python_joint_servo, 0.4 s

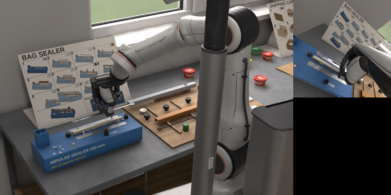R joints -22 -3 125 -30 27 27, 552 182 109, 1 0 -100, 99 11 1, 0, tips 24 57 154, 27 75 156, 9 62 100, -14 58 89, -30 56 80. Torso joints 388. Base. Camera -729 631 887, 80 -39 -47, -43 -90 1
arm.servo_j([-0.380, -0.057, 2.188, -0.530, 0.468, 0.478])
arm.gripper.move(0.000)
arm.move_thumb(0.024, 0.057, 0.154)
arm.move_index(0.027, 0.075, 0.156)
arm.move_middle(0.009, 0.062, 0.100)
arm.move_ring(-0.014, 0.058, 0.089)
arm.move_little(-0.030, 0.056, 0.080)
torso.move(0.388)
base.move(0.000, 0.000, 0.000)

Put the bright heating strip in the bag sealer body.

arm.servo_j([-0.456, -0.024, 2.190, -0.637, 0.460, 0.639])
arm.move_thumb(0.025, 0.061, 0.153)
arm.move_index(0.027, 0.072, 0.155)
arm.move_ring(-0.014, 0.057, 0.089)
arm.move_little(-0.030, 0.056, 0.081)
